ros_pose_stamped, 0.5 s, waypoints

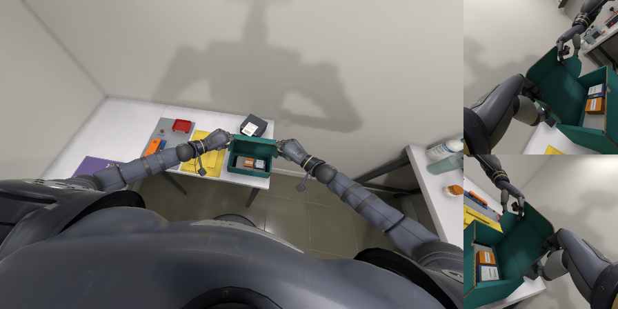R 491 -108 159, 47 48 -74, 34 67 66, 14, tips 13 26 124, 15 66 125, 6 43 69, -10 41 62, -21 40 56. L 481 96 157, 51 -43 -74, -41 64 -65, 17, tips 15 -24 124, 15 -69 125, 6 -44 75, -10 -40 66, -21 -40 59. Base. Head 12 62. Camera 110 13 767, 45 10 -89, 21 -98 0
right_pose: {position: {x: 0.4906, y: -0.1077, z: 0.1588}, orientation: {x: 0.250, y: 0.898, z: 0.317, w: 0.173}}
right_gripper: {position: 0.0141}
right_thumb: {thumb_x: 0.0128, thumb_y: 0.0258, thumb_z: 0.1238}
right_index: {index_x: 0.0153, index_y: 0.0663, index_z: 0.1250}
right_middle: {middle_x: 0.0065, middle_y: 0.0434, middle_z: 0.0691}
right_ring: {ring_x: -0.0099, ring_y: 0.0408, ring_z: 0.0617}
right_little: {little_x: -0.0214, little_y: 0.0397, little_z: 0.0560}
left_pose: {position: {x: 0.4813, y: 0.0959, z: 0.1571}, orientation: {x: -0.296, y: 0.886, z: -0.305, w: 0.185}}
left_gripper: {position: 0.0171}
left_thumb: {thumb_x: 0.0154, thumb_y: -0.0243, thumb_z: 0.1244}
left_index: {index_x: 0.0148, index_y: -0.0692, index_z: 0.1255}
left_middle: {middle_x: 0.0064, middle_y: -0.0436, middle_z: 0.0746}
left_ring: {ring_x: -0.0098, ring_y: -0.0399, ring_z: 0.0661}
left_little: {little_x: -0.0210, little_y: -0.0396, little_z: 0.0593}
base: {forward: 0.0000, left: 0.0000, turn_left: 0.000}
head: {pan: 0.214, tilt: 1.089}

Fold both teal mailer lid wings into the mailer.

right_pose: {position: {x: 0.4859, y: -0.0881, z: 0.1577}, orientation: {x: 0.158, y: 0.915, z: 0.321, w: 0.189}}
right_gripper: {position: 0.0173}
right_thumb: {thumb_x: 0.0158, thumb_y: 0.0238, thumb_z: 0.1248}
right_index: {index_x: 0.0153, index_y: 0.0693, index_z: 0.1260}
right_middle: {middle_x: 0.0065, middle_y: 0.0435, middle_z: 0.0741}
right_ring: {ring_x: -0.0099, ring_y: 0.0397, ring_z: 0.0657}
right_little: {little_x: -0.0214, little_y: 0.0387, little_z: 0.0590}
left_pose: {position: {x: 0.4792, y: 0.0767, z: 0.1557}, orientation: {x: -0.202, y: 0.908, z: -0.307, w: 0.204}}
left_gripper: {position: 0.0166}
left_thumb: {thumb_x: 0.0175, thumb_y: -0.0248, thumb_z: 0.1245}
left_index: {index_x: 0.0147, index_y: -0.0692, index_z: 0.1255}
left_middle: {middle_x: 0.0065, middle_y: -0.0437, middle_z: 0.0743}
left_ring: {ring_x: -0.0098, ring_y: -0.0398, ring_z: 0.0661}
left_little: {little_x: -0.0215, little_y: -0.0397, little_z: 0.0587}
